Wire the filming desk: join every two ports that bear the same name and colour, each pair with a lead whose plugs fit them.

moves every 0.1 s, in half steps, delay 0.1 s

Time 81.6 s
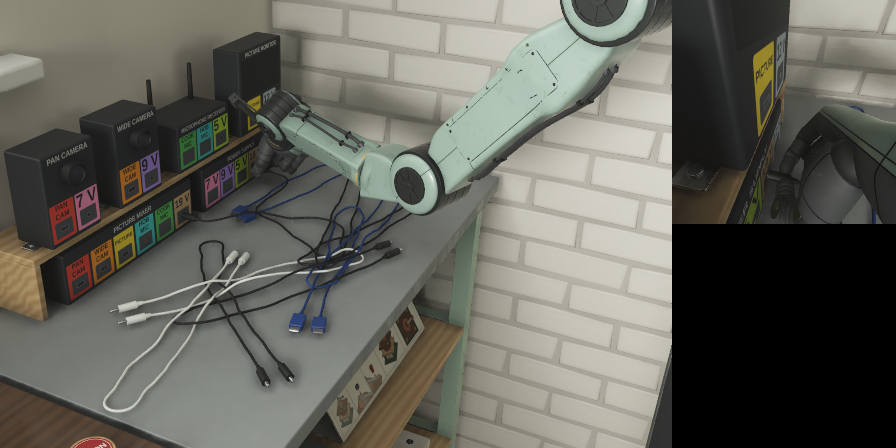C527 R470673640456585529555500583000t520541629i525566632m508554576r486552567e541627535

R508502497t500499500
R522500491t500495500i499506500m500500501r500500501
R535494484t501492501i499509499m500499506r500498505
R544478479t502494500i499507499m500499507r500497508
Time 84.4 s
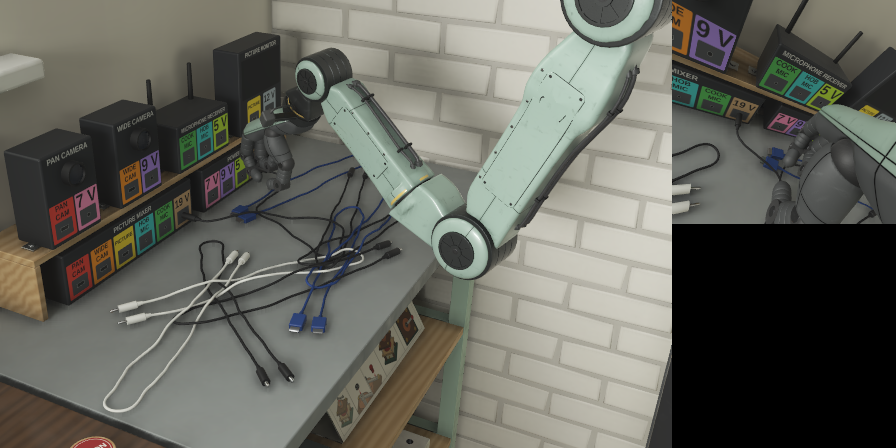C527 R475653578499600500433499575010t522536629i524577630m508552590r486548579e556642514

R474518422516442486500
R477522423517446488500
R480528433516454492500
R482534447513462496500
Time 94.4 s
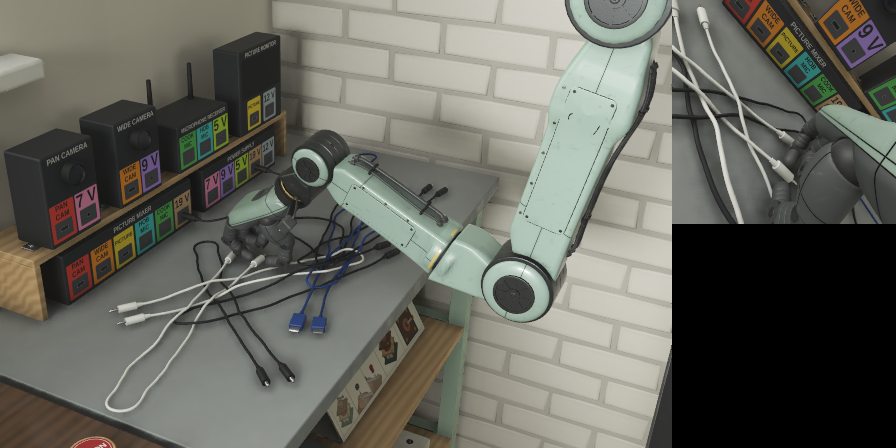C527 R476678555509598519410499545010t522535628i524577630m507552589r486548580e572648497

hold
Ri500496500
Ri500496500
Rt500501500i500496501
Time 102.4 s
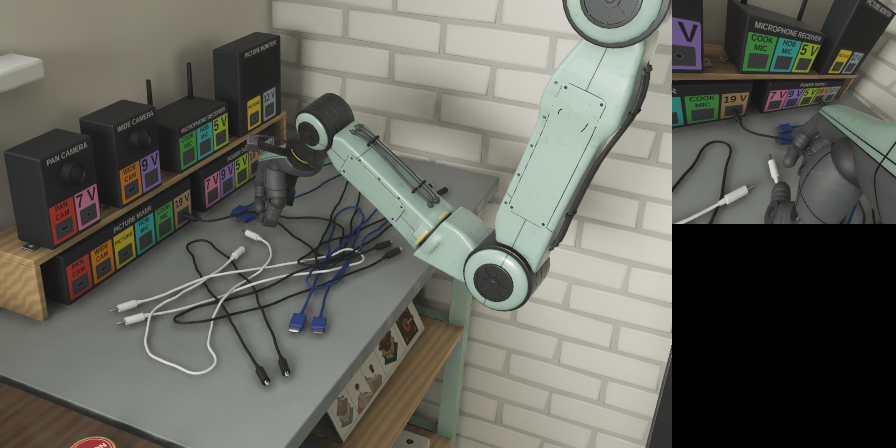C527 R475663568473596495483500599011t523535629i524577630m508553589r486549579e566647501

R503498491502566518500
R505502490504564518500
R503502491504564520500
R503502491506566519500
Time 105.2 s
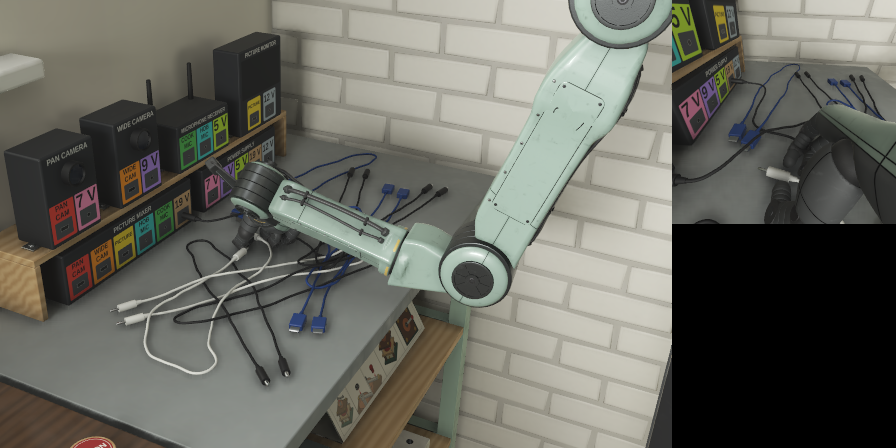C527 R471678575460585535565500576010t523536628i524577630m508553589r486549580e556645500

hold
Ri500495500
Ri501495500
Rt500502500i501495500
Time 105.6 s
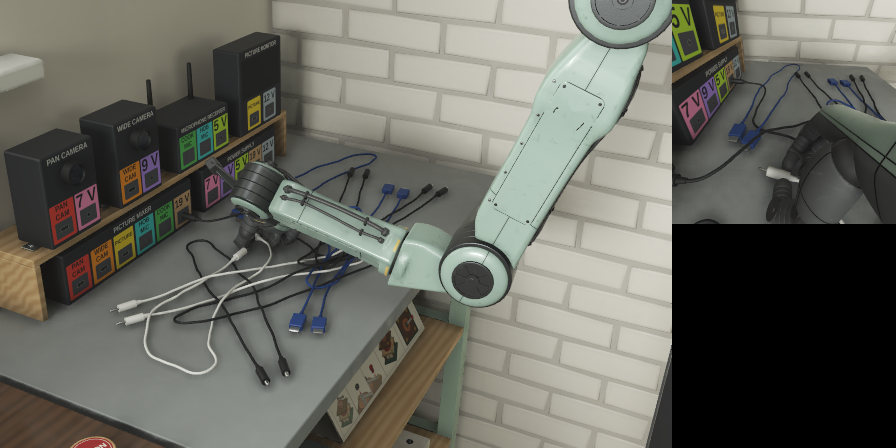C527 R471678575460585535565500576004t522539628i524571631m508553589r486549580e556645500

Rt500502501i501495500
Rt500503501i500495500
Rt500499501i500499500
Rt500501499i500498498m500500499r500500499
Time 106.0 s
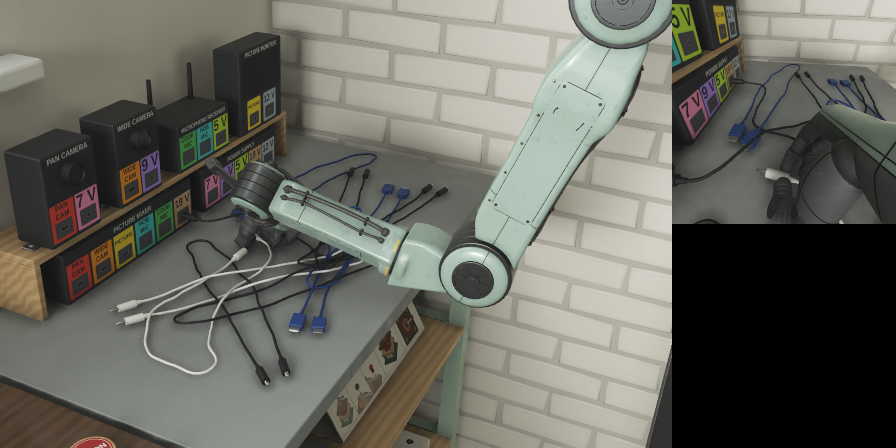C527 R471678575460585535565500576000t523541629i525567631m508553589r486549580e556645500

Rt500503498i501497497m500500496r500500496
hold
Rt500505499i501496499m500500496
R500496500t500504499m500500496r500500497
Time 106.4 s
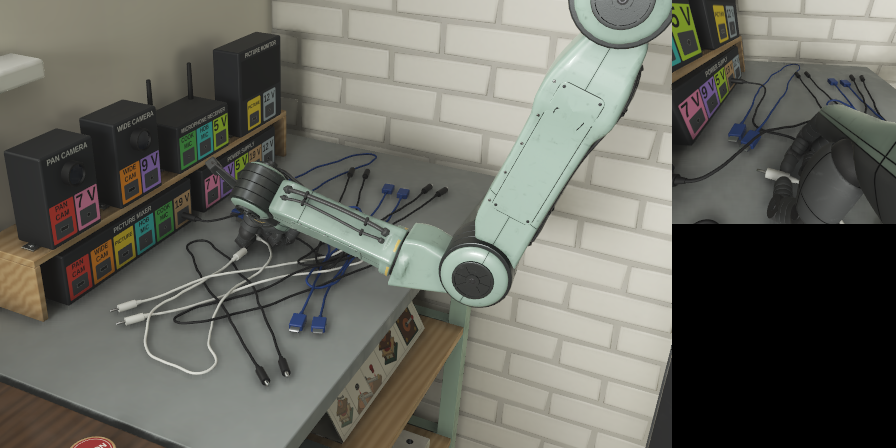C527 R471678575460585535565500576000t523541628i525566630m508553585r486549576e556645500

R500488500m500500496r500500497
R500482500m500500496r500500497
R500478500t500502499i500498499m500500496r500501497
R500484500m500500498
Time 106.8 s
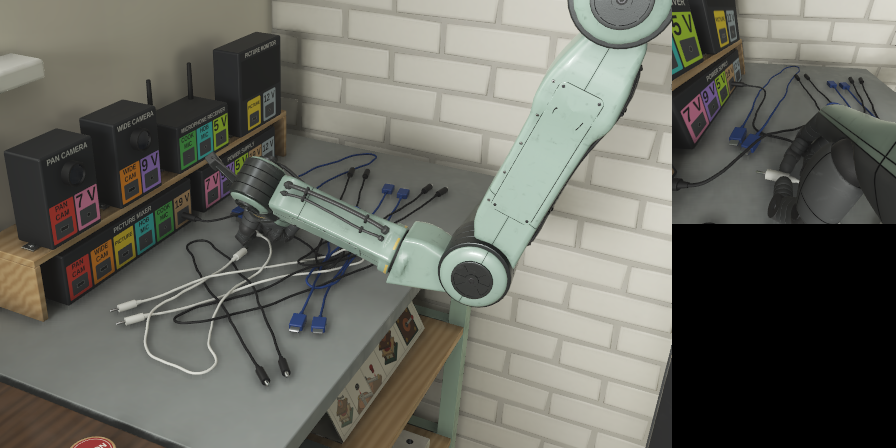C527 R471676575460585535565500576000t522541628i525566631m508553581r486549573e556645500

Rm500500501r500501499
Rr500500501
hold
R499498498t500503499i500497499m500500501
R494482496t501505498i501495497m500500499r500501499
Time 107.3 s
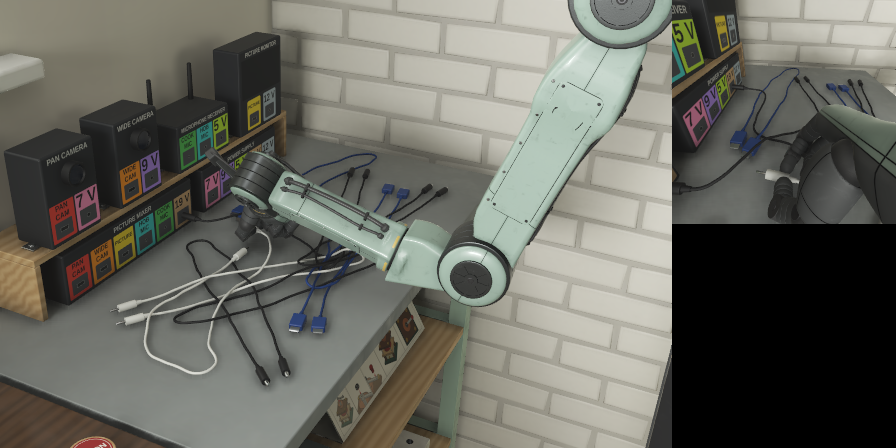C527 R471674575460585535565500576000t522541628i525566631m508553581r486550572e556644500

R486466490500496500500m500501497r500501497
R468468479500488500500t501506498m500500497
R447478467500482500500i501495498m500501497r500501497
R432496466502478499500m500501498r500501498
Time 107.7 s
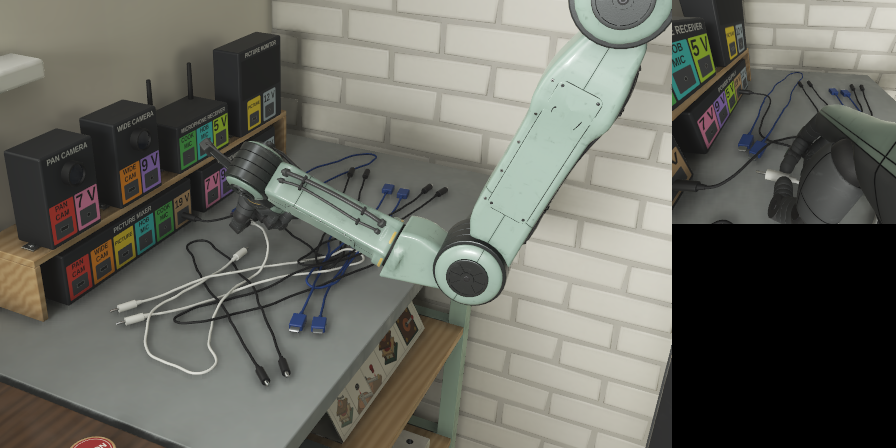C527 R467669573458585533562500578000t522541628i525566631m508553579r486551570e554644500

R425512470500478500500m500501498
R429518484501484502500i501494497
R440520497501490502500t501507497i501493496r500500499
R457516504t501508497i501492496
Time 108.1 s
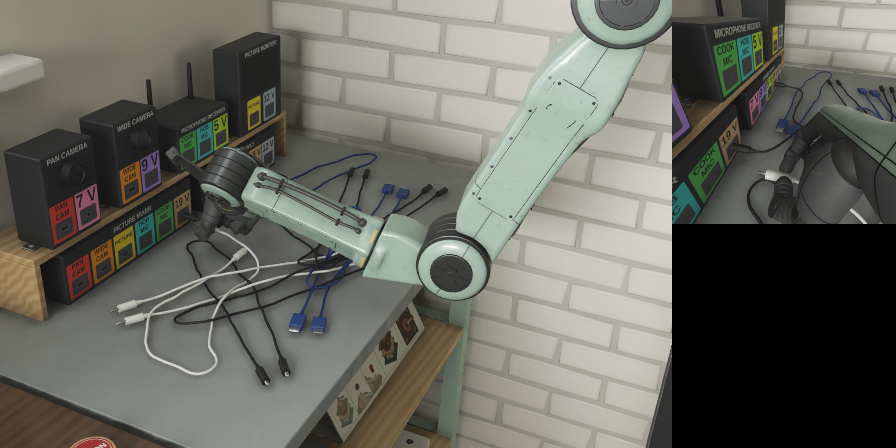C527 R452670567454585527550499586000t522542628i525566631m508554576r486551568e547641500

R473512507t501509496i501491495
R489506504t502510495i502490494
R497500503t501507497i501493496
Rt501505498i501495497m500500499
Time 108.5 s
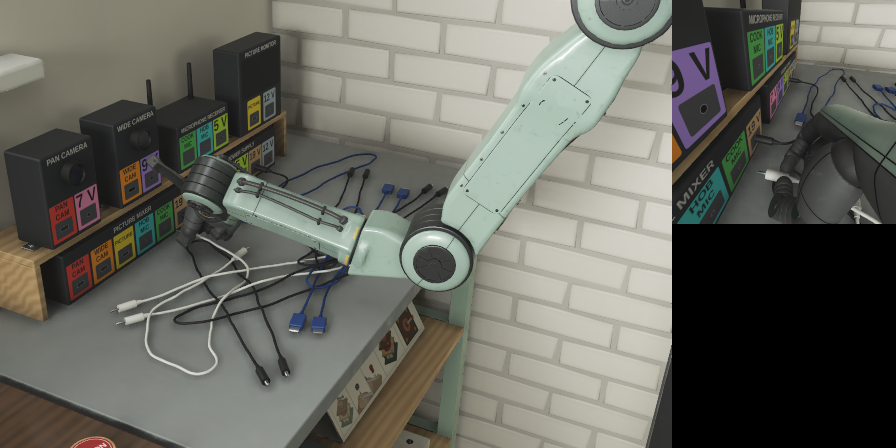C527 R445673567453584526549500587000t522542629i525566631m508554576r486551567e542639501

hold
R498500501
R491502503
R482502508500502500500
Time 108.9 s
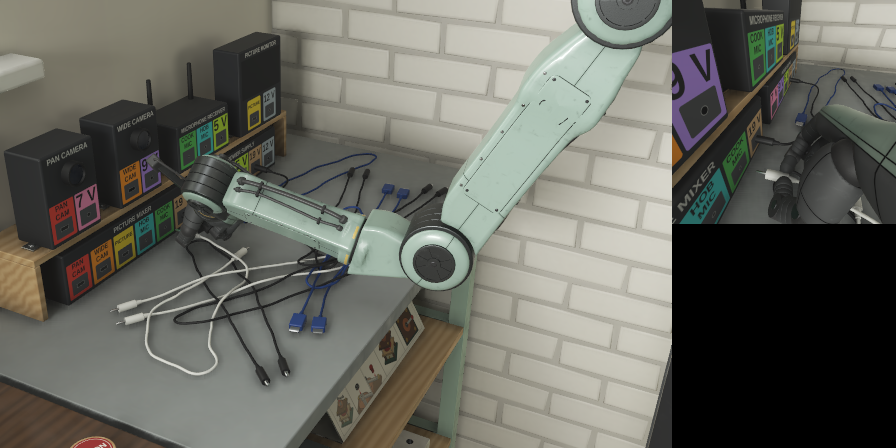C527 R444673568453584526549500587000t522542629i525566631m509554575r486551567e542639501

R480502511
R482500508
R487500506
R491500505
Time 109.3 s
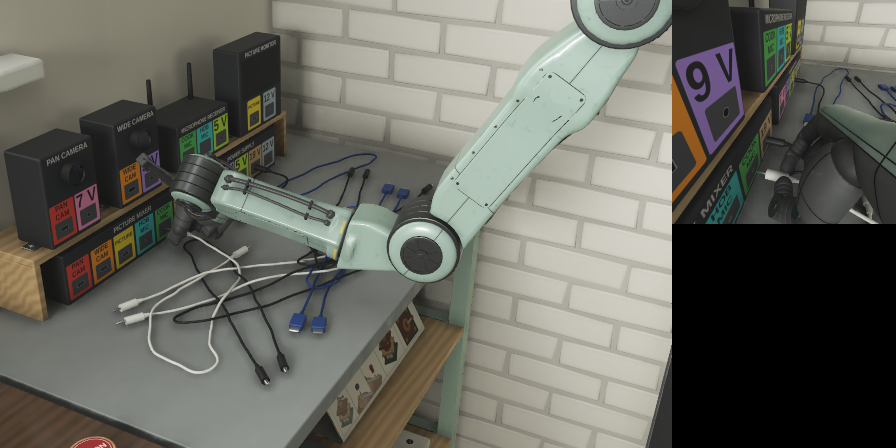C527 R440673569453584527549500587000t522542629i525566631m509554575r486551567e538637502

R493500504
R494498502
R496500501
Rt501506497i501494497
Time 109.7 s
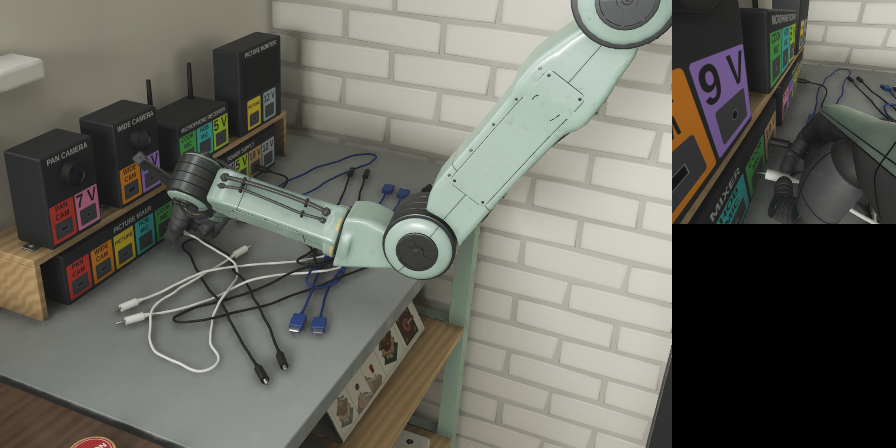C527 R439673570453584527549500587000t522542629i525566631m509554575r486551567e536636503

Rt501507497i501493497
Rt502508496i502492496
Rt502512495i502489494m500500501r500500501
R500500500500502500500t503520489i504482488m500500502r500500502
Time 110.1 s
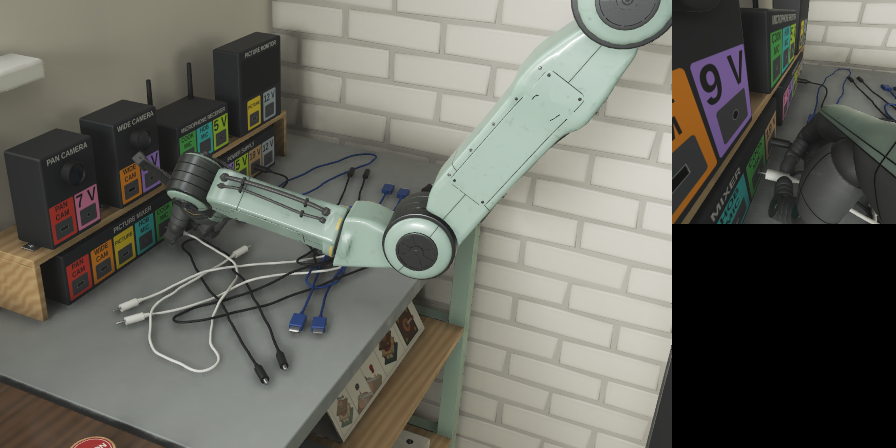C527 R439673570453584527549500587000t522542628i525566631m509554575r486551567e536635503

Rt505528482i506474480r500500501
R498500501500502500500t504525485i505477483m499500500r500500499
R496498501500504500500t504521488i505480486m500501497r500501497
R494498502t503517491i504483489
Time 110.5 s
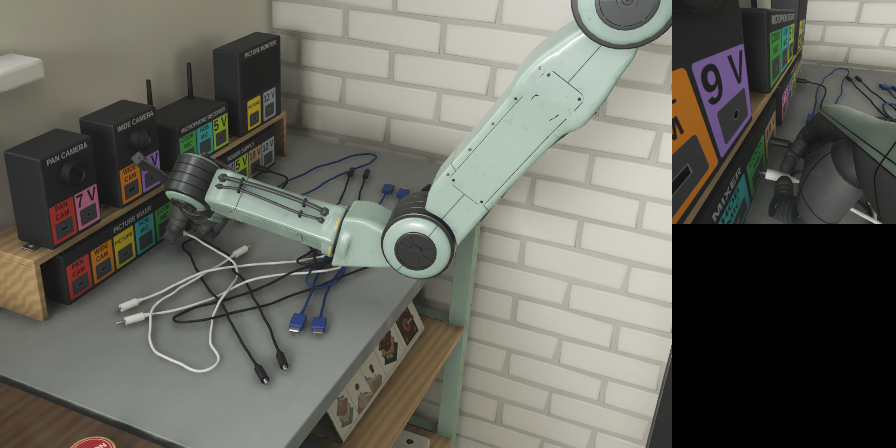C527 R439673570454584527551500586000t522542629i525566631m508554577r486551568e536635503

R493498504500504500500t503520489i504481487m500500499r500501499
R487498506500506500500t504522487i505478485
R480498511500506500500t505525485i506476483r500500501
R477498512t505527483i506474480m500500501
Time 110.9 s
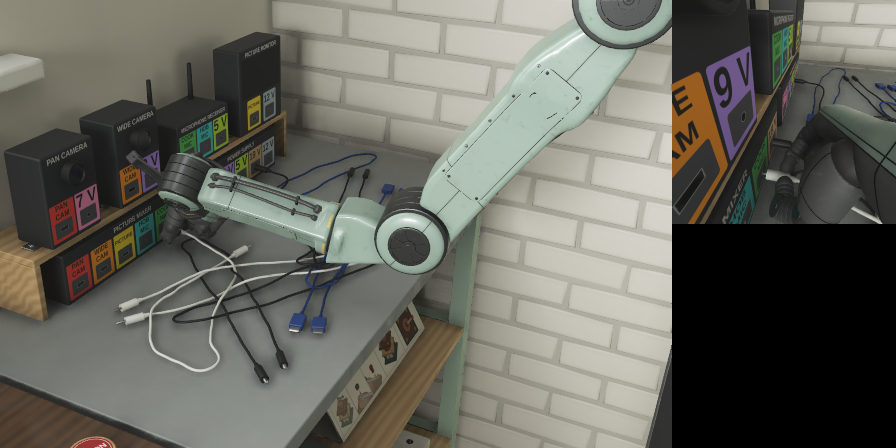C527 R438673571455584529554500584000t521543628i525566632m508554575r486553566e533634503

R475498515t507528482i507473479
R479498513t507528483
Rt507528483
hold
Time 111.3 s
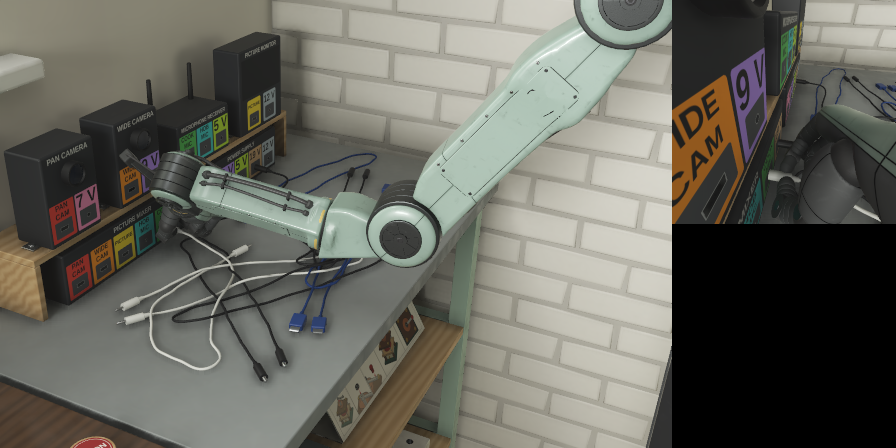C527 R436673571455584530554499584000t519543628i525566632m508554575r486552567e530632504

hold
R492500507
R497500503
R500500500
R502502499
hold
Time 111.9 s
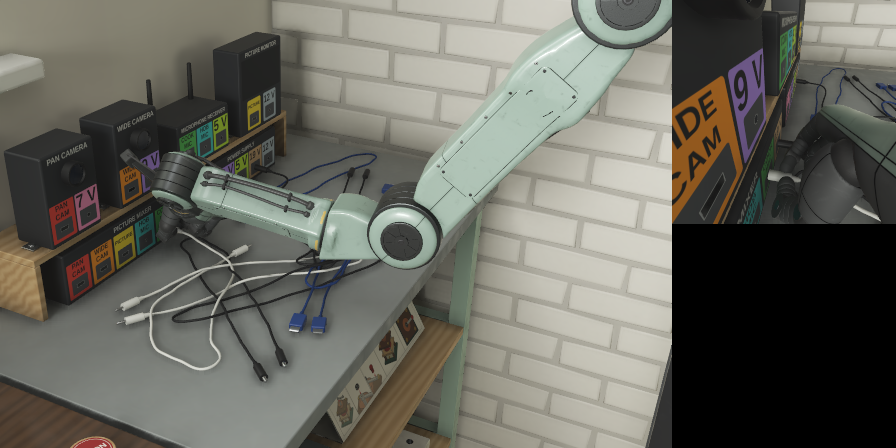C527 R436673571455584530554500584000t519543628i524566632m508554575r486552567e531632504

hold
Rt505522487i505478484
R499502503t502508497i502492496
R497502503t500499500i500500501
Ri500501500
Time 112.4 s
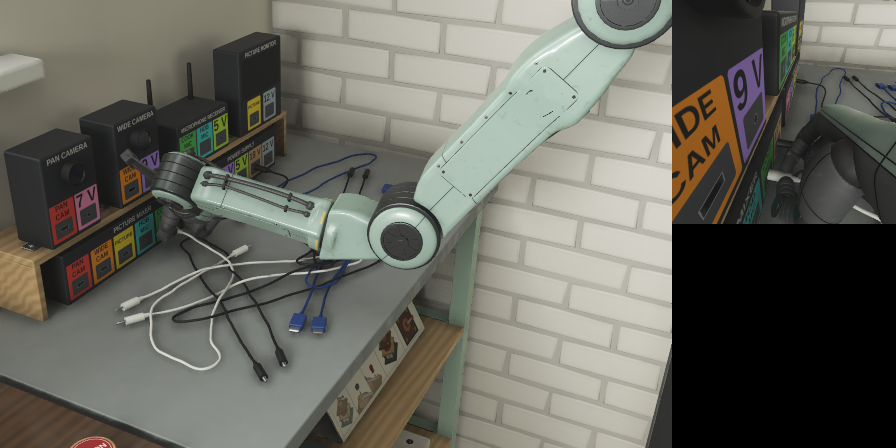C527 R436673571455584530554500584000t520543629i525566632m508554575r486552567e531632504

R500502500t500499500
R507502496t500499500i499501500
R520500489t500497500i499503500
R533492485t501493500i499509499m500499504r500498504
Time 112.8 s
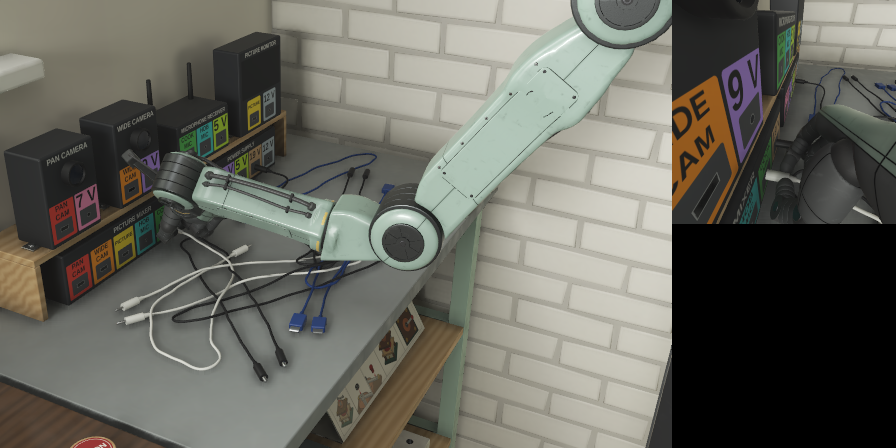C527 R437673571455584529555500584001t520541629i524568632m508554575r486552567e532633504

R542476480t502493500i499509498m500498508r500498506
R545464477t502497500i499505499m500498509r500499506
R538460481t501501500i500501499m500499509r500499507
R525462487t501503500i500499500m500500506r500499506
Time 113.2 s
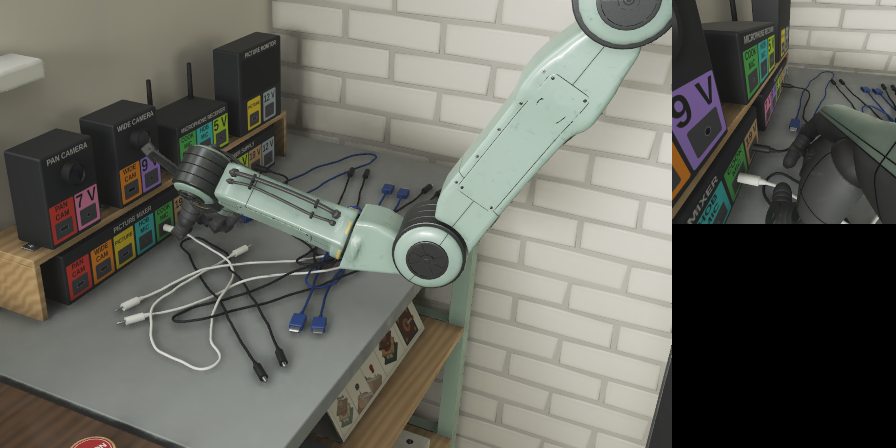C527 R446667566455584529554500584010t521535629i523576631m508552584r486551573e539638501

R513476494i500499500m500500504r500498505
Rr500499503
Rm500500501
Rr500500501
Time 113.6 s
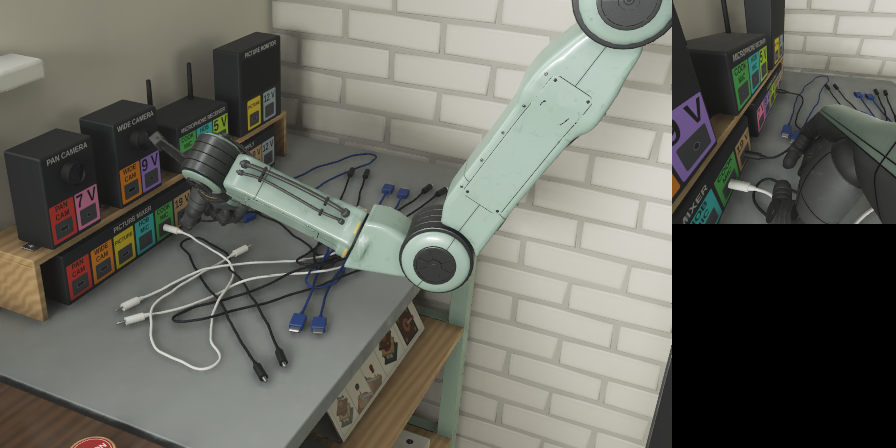C527 R449663565455584529554500584007t522537629i524575631m508552589r486549579e542639500

R500498500500498500500t500498500i500502500
R508488497497492497500
R515480495495482491500
R518480496492466484500
